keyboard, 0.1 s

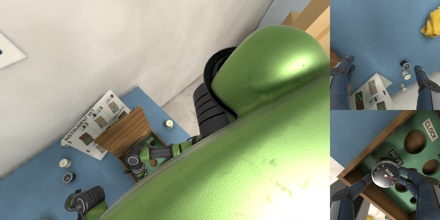R -143 913 34, 0 100 0, -13 0 99, 52, tips 0 -34 145, 12 37 146, -12 34 146. L -402 787 -79, -26 97 3, -94 -24 -24, 126, tips 0 75 145, 12 -74 147, -12 -74 147. Base. Head -43 62. Camera 1003, 0 88 47, 100 0 0

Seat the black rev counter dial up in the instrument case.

R> f4 x15
